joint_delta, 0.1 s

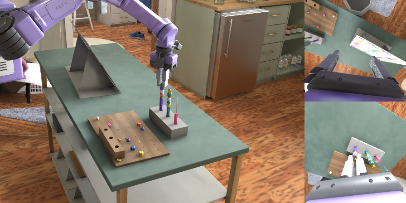R joints 123 1 -7 69 24 -63 167, 646 -297 164, 0 0 -100, 36 -93 0, 12. L joints 148 -1 36 73 9 -95 63, 562 43 402, 0 0 -100, 0 100 0, 94. Torso joints 802. Base. Camera -214 -1241 721, 58 68 -45, 77 -64 4

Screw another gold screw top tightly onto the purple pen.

R501502500500501500501510 L500500500500500499500500 B500500500
